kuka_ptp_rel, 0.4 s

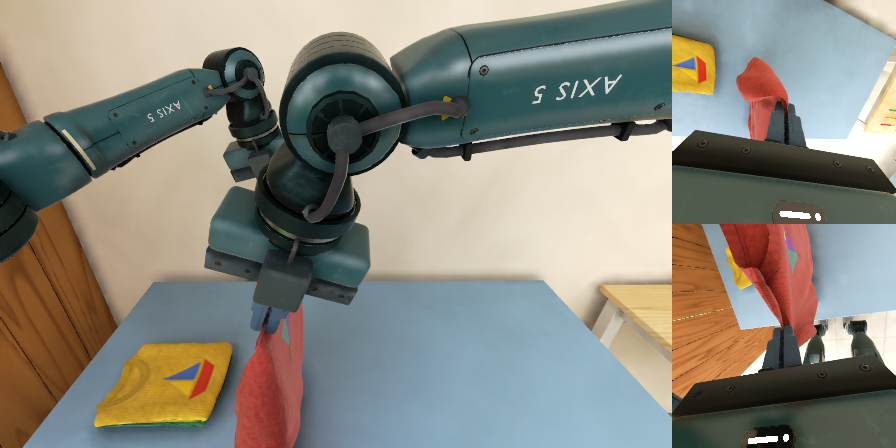R joints 128 17 -96 112 -66 63 -85, 343 66 1225, 19 33 -93, 1 -94 -33, 2. L joints 103 18 -82 57 -81 90 -137, 607 82 1219, 16 -25 -96, 1 -97 25, 3. Torso joints 486. Base. Head 0 28. Camera 121 0 1442, 88 0 -47, 0 -100 0

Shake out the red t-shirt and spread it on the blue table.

R: PTP_REL {A1 -1.76, A2 5.92, A3 -5.09, A4 8.94, A5 -6.89, A6 -2.13, A7 2.00}
R: GRIP(0.0)
L: PTP_REL {A1 -4.54, A2 -3.06, A3 -0.96, A4 2.03, A5 -2.17, A6 -6.72, A7 4.10}
L: GRIP(0.4)
